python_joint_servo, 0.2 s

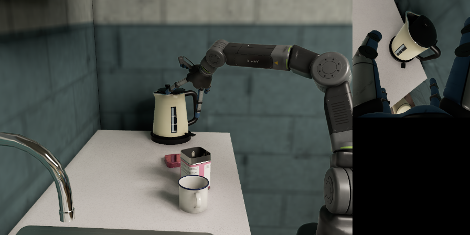R joints -109 -31 -113 77 127 -47 -48, 628 -326 238, 63 -40 -67, -60 -80 -9, 150, tips 0 -86 147, 115 0 129, 0 86 147, -114 0 129. Camera 65 935 555, 42 -86 -29, -90 -44 0
arm.servo_j([-1.897, -0.544, -1.973, 1.343, 2.210, -0.821, -0.842])
arm.gripper.move(0.150)
arm.move_thumb(0.000, -0.086, 0.147)
arm.move_index(0.115, 0.000, 0.129)
arm.move_middle(0.000, 0.086, 0.147)
arm.move_ring(-0.114, 0.000, 0.129)

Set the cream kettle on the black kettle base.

finish()
